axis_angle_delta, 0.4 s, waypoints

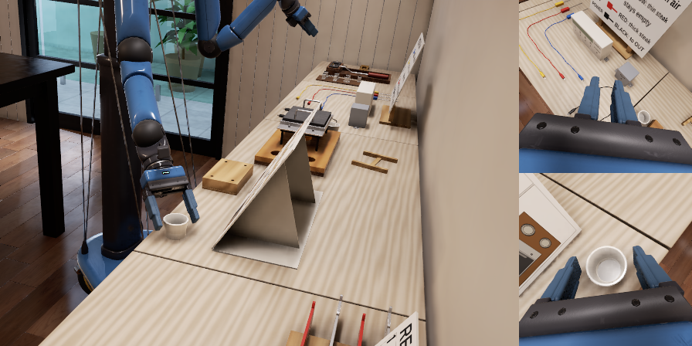R 553 -639 40, 65 -40 -64, -53 -85 0, 79. L 432 460 351, 47 61 -64, 79 -62 0, 21. Base. Camera 1117 -1517 603, -36 85 -38, 90 43 10

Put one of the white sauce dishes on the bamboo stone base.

right position: 0.0 0.0 0.0; gripper: 4.6
left position: 0.0 0.0 0.0; rotation: -0.63 -0.35 -0.69 0.8
base: 0.0 0.0 0.0
